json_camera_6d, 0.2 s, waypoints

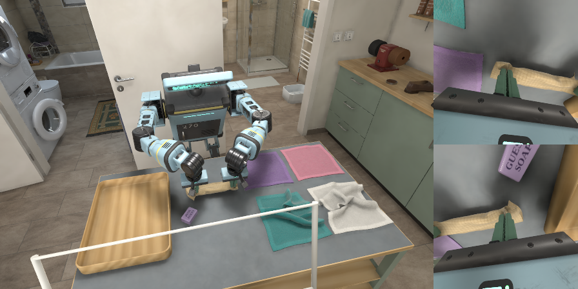R -96 206 1134, -1 63 78, -98 15 -14, 2. L 75 184 1161, -1 62 78, -98 14 -13, 2. Base. Camera 910, -4 -80 -60
{"right": {"position": [-0.096, 0.206, 1.134], "rotation": [0.208, 0.762, -0.614, -0.978, 0.154, -0.139], "gripper": 0.002}, "left": {"position": [0.075, 0.184, 1.161], "rotation": [0.194, 0.770, -0.608, -0.981, 0.144, -0.131], "gripper": 0.002}, "base": [0.000, 0.000, 0.000]}

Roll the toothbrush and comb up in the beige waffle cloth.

{"right": {"position": [-0.095, 0.217, 1.137], "rotation": [0.199, 0.774, -0.601, -0.980, 0.149, -0.132], "gripper": 0.000}, "left": {"position": [0.076, 0.194, 1.163], "rotation": [0.196, 0.780, -0.594, -0.980, 0.151, -0.125], "gripper": 0.000}, "base": [0.000, 0.000, 0.000]}
